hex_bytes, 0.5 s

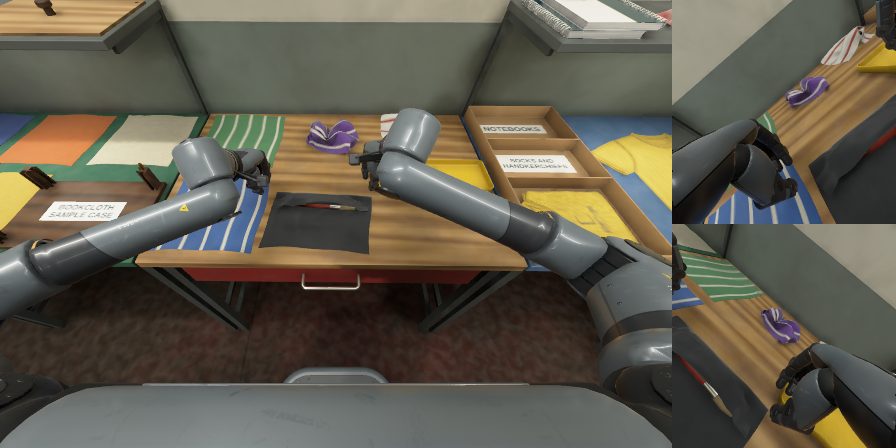R 84 445 444, -3 100 0, -12 0 99, 21, tips 17 28 123, 25 65 125, 6 66 124, -14 64 121. L -185 461 445, 2 99 13, -11 13 -99, 18, tips 17 -30 123, 25 -63 124, 6 -65 124, -14 -63 121. Base. Head 0 55. Camera 1305, 0 82 57, 100 0 0

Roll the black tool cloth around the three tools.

8887CB9AE7F57B776AECA8028558007FA7C38018007BE8028057D98009687E890B6D77FF89FEE68037CA7FD7F98307FF80083880180783D800800800800800800
